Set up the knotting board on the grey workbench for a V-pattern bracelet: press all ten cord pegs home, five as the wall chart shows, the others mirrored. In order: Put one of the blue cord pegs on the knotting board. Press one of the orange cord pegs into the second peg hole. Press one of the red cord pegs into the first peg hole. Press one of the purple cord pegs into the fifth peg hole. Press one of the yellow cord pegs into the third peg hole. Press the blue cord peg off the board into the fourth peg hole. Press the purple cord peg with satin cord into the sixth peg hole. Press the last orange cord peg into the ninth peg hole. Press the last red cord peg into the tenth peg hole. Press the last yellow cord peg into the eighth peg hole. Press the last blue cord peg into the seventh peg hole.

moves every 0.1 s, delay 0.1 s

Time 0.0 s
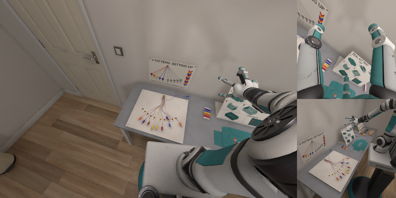C555 R627616356524550584590521462158t500410647i585472647m553573647r447573647l415472647e546531249

hold
R499503502498498499500t500504500i496501500m498497500r502497500l504501500
R497507505496494496500t500507500i493502500m496494500r504494500l507502500
R494513508493489494500t500510500i491503500m494492500r506492500l509503500
R492519511489485491500t500510500i490503500m494492500r506492500l510503500
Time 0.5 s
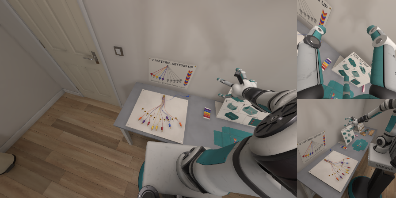C555 R626620358519554582594514469150t500417647i579474647m549567647r451567647l421474647e548531252

R491522512488483490500t500509500i490503500m494491500r506491500l510503500
R491523511488483490500t500506500i490504500m494491500r506491500l510504500
R491523509488482489500t500505500i490504500m494491500r506491500l510504500
R492523509488482489500t500505500i490504500m493491500r507491500l510504500
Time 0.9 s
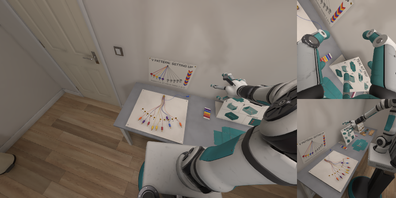C555 R621630362508566575600494494126t500427647i567478647m541556647r459556647l433479647e556531258

R493523508489482490500t500507500i490503500m493491500r507491500l510503500
R493523507489482490500t500508500i489503500m493491500r507491500l511503500
R494523506489482489500t500508500i489503500m493491500r507491500l511503500
R495522505490481489500t500508500i489503500m493491500r507491500l511503500
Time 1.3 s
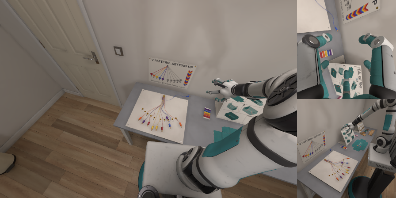C555 R618641365501577563595480524103t500436647i554482647m533546647r467546647l446482647e562532265

R496522504490481490500t500509500i489504500m493491500r507491500l511504500
R496522504490481490500t500509500i489504500m493490500r507490500l511504500
R497522505490481489500t500509500i489504500m493490500r507490500l511504500
R498522504491481489500t500509500i488504500m493490500r507490500l512504500
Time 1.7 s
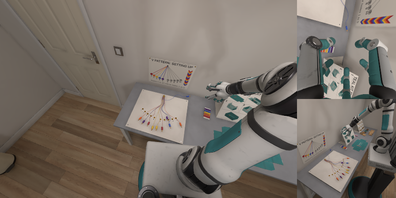C555 R616652367497586550579471554078t500446647i542486647m525535647r475535647l458487647e567535274

R499521504491481490500t500510500i488504500m493490500r507490500l512504500
R500521504491481490500t500511500i488504500m493490500r507490500l512504500
R500521504491481490500t500512499i489504499m493490499r507490499l511504499
R501520504491480490500t500512499i494502499m496495499r504495499l506502499
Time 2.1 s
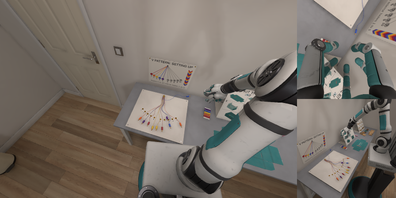C555 R616661369498593537555470578051t500459647i528491647m517524647r483524647l472491647e571538282

R501519504492480489500t500511500i494502500m496495500r503495500l506502500
R502519504492480489500t500511500i496501500m498497500r502497500l504501500
R502519505492480490500t500506500i499500500m499499500r501499500l501500500
R503519506492480490500t500507497i488504495m493490495r507490495l512504495
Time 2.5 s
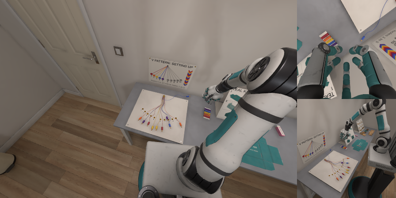C555 R617670371503597525524475594035t500472647i523493647m514520647r486520647l477493647e574543291

R503518507492480490500t500501500i499500500m500499500r501499500l501500500
R504517507493480490500t500503501
R504517508493480490500t500505499i495501498m497496498r503496498l505501498
R503517509493480490500t500500501i502499501m501502501r498502501l498499501
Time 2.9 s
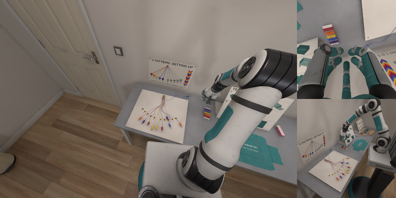C555 R619679374512598516490485598028t500476646i520493646m513517646r488517646l480493646e576548299

R503517510493480490500t500501500i501500500m500501500r499501500l499500500
R504517511493480490500t500499501i505499502m503504502r497504502l495499502
R503516512493480490500
R503515512493479490500
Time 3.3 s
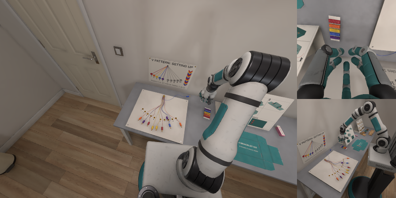C555 R621687379522597510460500591030t500476646i522493646m513518646r487518646l478493646e576554307

R502515513493479490500
R502515514494479490500
R501515516494479490500
R500515516494480490500
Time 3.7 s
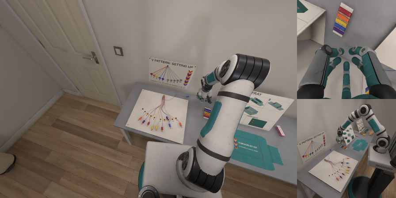C555 R622694386533594509434516573030t500476646i522493647m514518647r486518647l478493647e575561315

R499515518494480490500
R498515518494479490500
R497514518494479490500
R496514519494479491500
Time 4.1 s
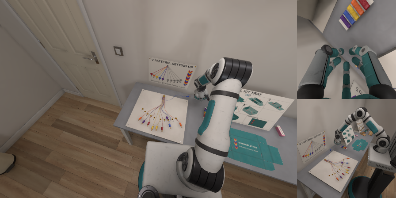C555 R622700394544589512418534547030t500476646i522493647m514519647r486518647l478493647e573568322

R494515520494479491500
R493515520494479490500
R492514521495479490500
R491514521495479490500
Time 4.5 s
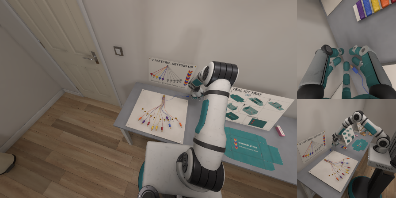C555 R619707404551584519414549516030t500476646i522493647m514519647r486518647l478493647e570577328

R488515521495479490500
R487515521495479490500
R488512518496482492500
R492508512497487494500
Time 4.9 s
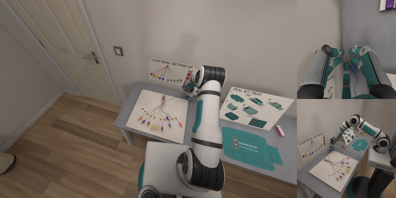C555 R613714414555578529423561484030t500476646i522493647m514519647r486518647l478493647e567585333

R495505506498493497500
R498501502500497499500
hold
hold
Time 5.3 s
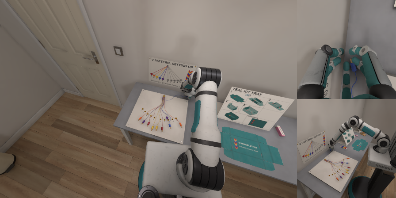C555 R612715415556577531425563480030t500476646i522493647m514519647r486518647l478493647e566586334

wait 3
R501498498
hold
hold
R501500499500501500500
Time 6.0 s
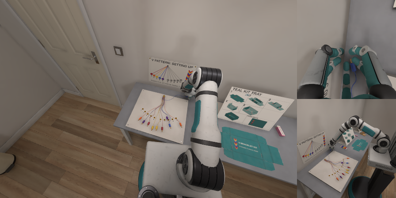C555 R613714415556577531425562480030t500476646i522493647m514519647r486518647l478493647e566586333

R500503501499504500500
R498506503498506499500
R499510504
R501511504500501500500
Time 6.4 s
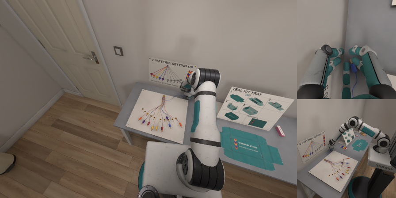C555 R612717416558577526424563483030t500476646i522493647m514519647r486518647l478493647e565591335

R502509502
R502506501t500502500i498500500m499499500r501499500l502500500
R501504500t500505500i495501500m497496500r503496500l505501500
hold
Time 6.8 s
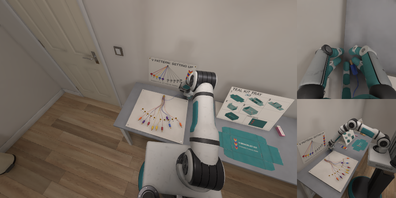C555 R613721417558577526424563483029t500477646i522493647m513518647r487518647l478493647e565594336

R500500499t500505500i495502500m497496500r503496500l505502500
R499500499t500502499i497501498m498497498r502497498l503501498
Rt500505498i492503496m495493496r505494496l508503496
R500500499t500499500i499500500m499500500r501500500l501500500
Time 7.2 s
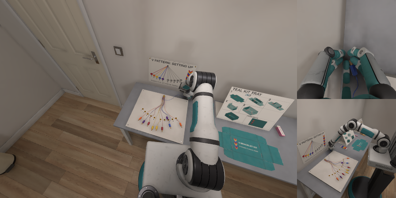C555 R613721417558577526424563483018t500483646i516495646m510514646r490513646l484495646e565594336

R500500498t500502499i497501499m498497499r502497499l503501499
R500499498t500504498i494502497m497495497r503495497l506502497
R500497499t500506497i492503495m495493495r505493495l508503495
R500494499r504495497
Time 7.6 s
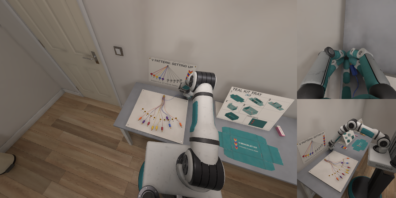C555 R612721417558577526424563483009t500486644i511496644m507509644r493510644l489496644e565594336

R500490497t500501500i499501500m499499500r501499500l501501500
R499485495t500498501i502500501m501502501r499501501l498500501
R499483493i502500501m501501501r499501501l498500501
R498482492t500497502i504499502m502503502r498503502l496499502
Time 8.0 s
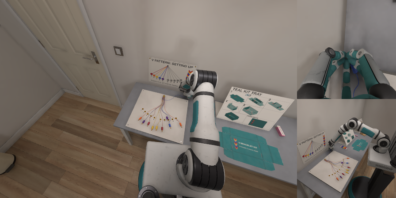C555 R612717416558577527424563483010t500486645i511496644m507510644r493510644l489496644e565589335

R498484491t500501500i499501500m499498500r501499500l501501500
R498486491t500505498i494502497m496494497r504494497l506502497
R499492494i492503496m495493496r505493496l508503496
R500497497t500498502i504499502m502503502r498503502l496499502
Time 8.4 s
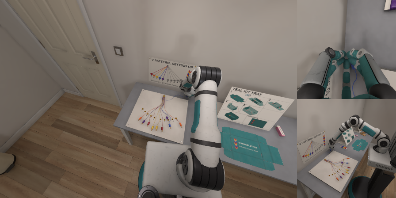C555 R611710413558577527424563484008t500487645i511496644m507509644r493509644l489496644e564583332

hold
Rm503504502
R500499500500501500500t500497500i504499501m502503501r498503501l496499501
R501503502499502500500t500494500i506498501m504505501r496505501l494498501
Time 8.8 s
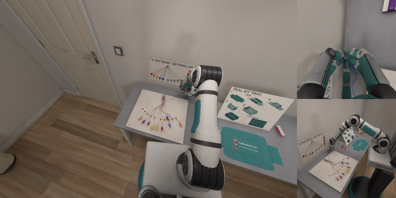C555 R611710413558577526424563484015t500484647i515495646m509512646r491512646l485495646e564583332

R502507503498503500500t500492500i507498500m505506500r495506500l493498500
R503509504498504499500t500494500
R502509505498505499500
R502509505498505499500m501502500r499502500
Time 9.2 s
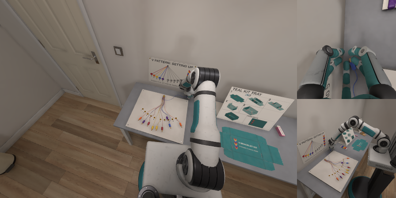C555 R612714414560577521423563486029t500477647i521493646m513518646r487518646l479493646e564589335

R502508504498504500500
R502504501499502500500
hold
hold
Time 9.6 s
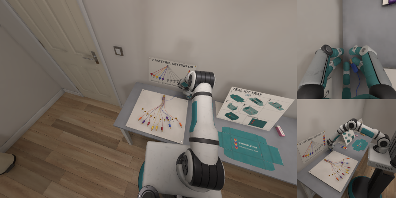C555 R612717416561578516423563488031t500476646i522493646m514519646r486519646l478493646e564593336

R500499499
R500500500
R501505502
R501509503500499500500
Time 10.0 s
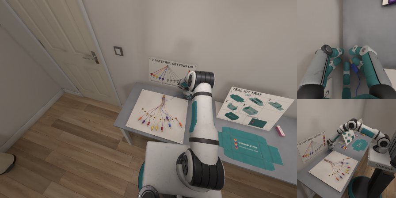C555 R612717416561578516423563488031t500476646i522493646m514519646r486519646l478493646e564595337

R501510502
R501507501
R501504500
R501502499
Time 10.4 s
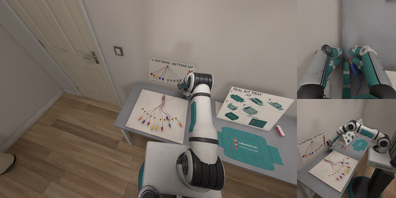C555 R612721417561578517423563487031t500476646i522493646m514519646r486519646l478493646e564598338

hold
R501500499
hold
hold
Rm500501501
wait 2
R500498499
Rm501502501
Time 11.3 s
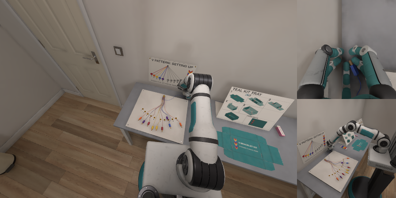C555 R613721417561578517423563487031t500476646i522493646m513518647r486519646l478493646e564598338

R501498499
Rt500501500i499500500m499498500r501499500l501500500
Rt500505500i496501500m497495499r503496500l504501500
Rm497495499
Rt500505500i496501500m497496500r503496500l504501500
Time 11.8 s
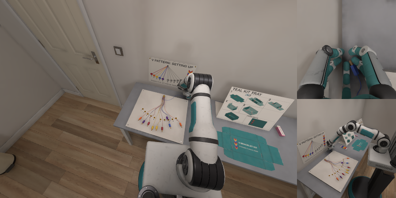C555 R613721417561578517423563487024t500480646i520494646m512516646r488516647l480494646e564598338

Rt500504500i496501500m497497500r503496500l504501500
Rt500501500i499500500m499500500r501499500l501500500
Rt500504498i494502497m496495497r504495497l506502497
Rt500501500i499500500m499499500r501499500l501500500
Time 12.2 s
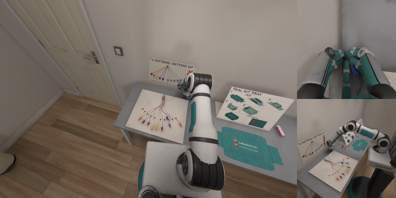C555 R613721417561578517423563487017t500483646i516495646m509513646r490513646l484495646e564598338

Rt500501500i499500500m499499500r501498500l501500500
Rt500503499i496501498m498497498r503496498l504501498
Rt500505498i494502497m496495497r504494497l506502497
R500500499t500499501i502500501m501501501r499501501l498500501
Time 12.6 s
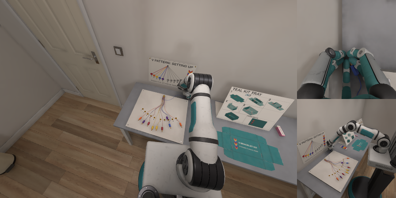C555 R613721417561578517423563487009t500487645i512496644m507510644r493509645l488496644e564598338

Rt500501500i500501500m499499500r501499499l500501500
Rt500497502i503499503m502503502r498503502l498499503
Rl499500502
hold
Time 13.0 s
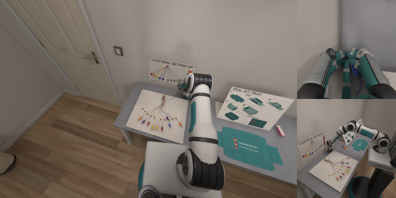C555 R613721417561578517423563487013t500485647i515495647m508511646r492511646l486495647e564598338

Rt500499500
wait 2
Rt500497500i502499499m502503500r498503500l497499499
Rt500495500i504499499m503504500r497505500l495498499
Rm503504500l495498500
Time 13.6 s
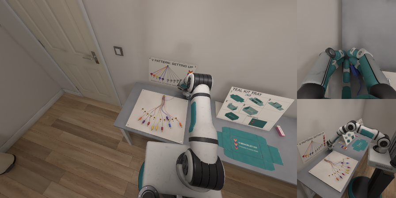C555 R613721417561578517423563487017t500483647i516495647m510513646r491513647l484495646e564598338

Rr498503500
hold
hold
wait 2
R500499499500499501500
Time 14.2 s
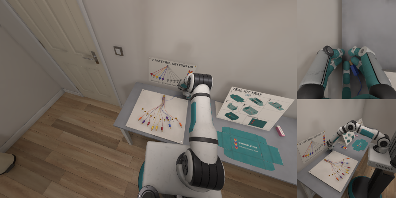C555 R613721417561578517423563487025t500479647i519494646m512517646r488517647l480494647e564598338

R500498499499498502500
R500498499499497502500
R499499499499496503500
R499500499
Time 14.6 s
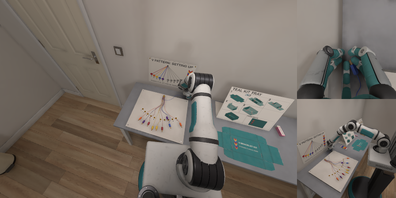C555 R612721417557580518422560483025t500479647i519494646m512517646r488517647l480494647e565597337

R500500499500499501500
hold
R500499499
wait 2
Rt500504500i498501500m498497500r502497500l504501500
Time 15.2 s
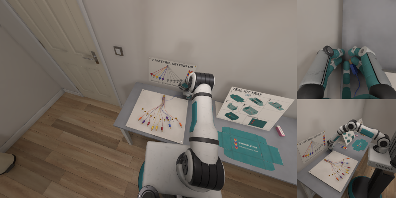C555 R612722418557580519422559482025t500479647i519494646m512517646r488517647l480494647e565596337

Rt500505500i496501500m497496500r503496500l505502500
Rt500505500r503496500l505502500
Rt500501499i498500499m499498499r501498499l503501499
Rt500505497i494502497m496494496r504494496l507502496
Rt500506498i493502497m495493496r505493496l508502496
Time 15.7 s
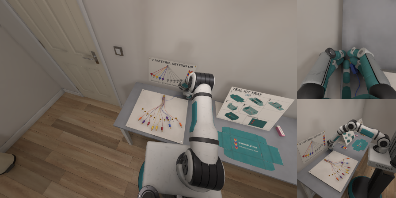C555 R612722418557580519422559482016t500484646i516495646m510513646r491513646l485495646e565596337

Rt500505498i494502497
R500500499t500497502i503499502m502503502r498503502l497499502
Rt500497502i503499503m502503503
Rr498503502
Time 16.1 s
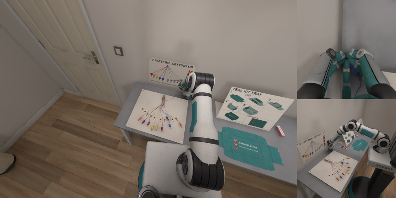C555 R612722418557580519422559482010t500486646i513496645m508510645r493510645l488496645e565597337

hold
hold
hold
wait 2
R501498499t500499499i501500499m501501499r499501500l498500500
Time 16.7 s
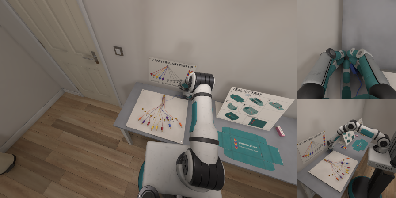C555 R612722418557580519422559482014t500485647i515495647m509512647r491512646l486495646e565597337

Rt500495499i504499499m503504499r497504500l495499500
Rt500494500i506498500m503505500r497505500l494498500
Rr497504500
Rm502503501
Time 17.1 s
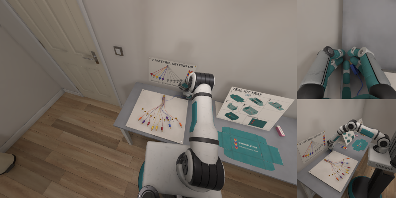C555 R612722418557580519422559482024t500480646i519494647m512516646r488516646l481494646e565596337

Rt500499500i501500500
hold
R501499499500501501500
R501499498499502502500
R501499497498504505500
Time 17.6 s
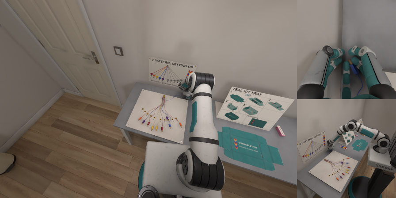C555 R612722417556581518421559483026t500479646i520494647m513517647r488517646l480493646e565597337

R501499496498507507500
R502499496498509508500
R502500495498511510500
R502500495498512512500
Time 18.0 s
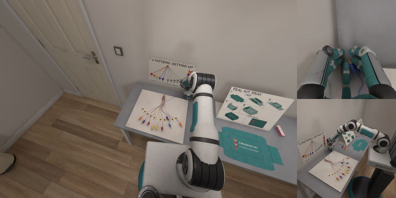C555 R612722416549587509414550490027t500479646i520494647m513517647r487517646l480493646e568598337

R502500495498513513500
R502500494499513513500
R502500494500513513500
R502500496500512513500
